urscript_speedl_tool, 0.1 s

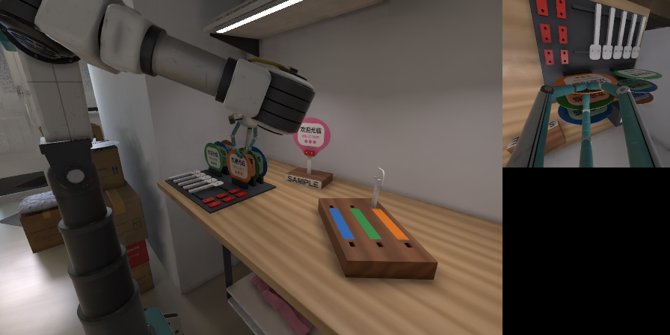R -49 237 893, -25 91 34, -14 -38 92, 2, tips 0 -6 200, 6 3 200, -8 5 199. Base. Camera 1209, -1 31 95, 100 4 0

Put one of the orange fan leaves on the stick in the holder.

speedl(in_tool([0.000, 0.000, 0.000, 0.00, 0.00, 0.00]), a=5)
rq_move(255)
set_thumb([0.000, 0.061, -0.018])
set_index([-0.061, -0.039, -0.028])
set_middle([0.071, -0.035, -0.026])
set_base([0.000, 0.000, 0.00])
